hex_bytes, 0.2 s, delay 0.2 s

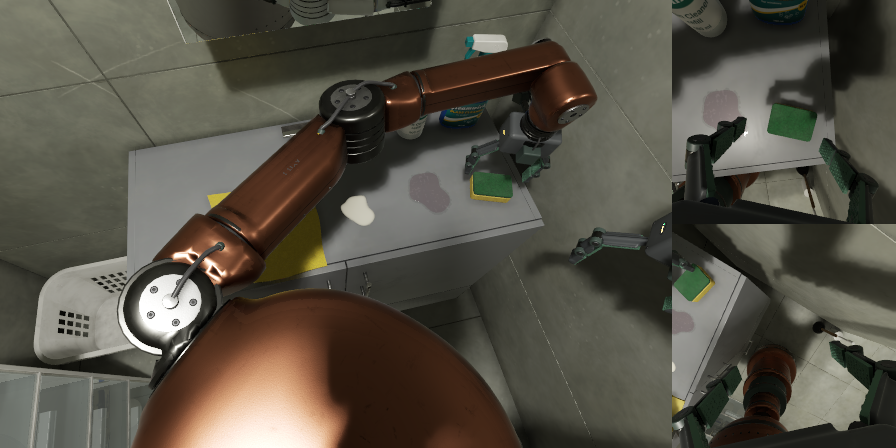R 461 584 170, 0 100 0, 85 0 -53, 138. L 372 723 469, 0 100 9, 99 1 -17, 120. Camera 819, 0 91 42, 100 0 0

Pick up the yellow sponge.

800800800800800800000800800800800800800216
